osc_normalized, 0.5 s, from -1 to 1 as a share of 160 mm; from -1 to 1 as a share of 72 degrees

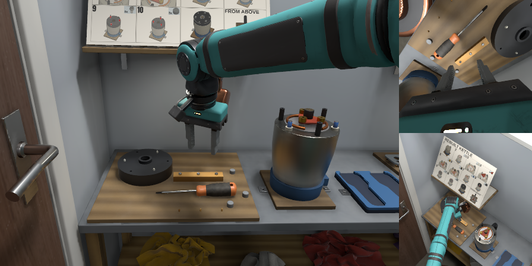R 403 329 130, 18 0 -98, 19 98 3, 53. Base. Camera -226 185 451, 89 22 -41, 25 -97 3

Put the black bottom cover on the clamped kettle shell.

[0.080, 0.680, -0.177, -0.009, -0.097, 0.333, 0.05, 0.000, 0.000, 0.000]
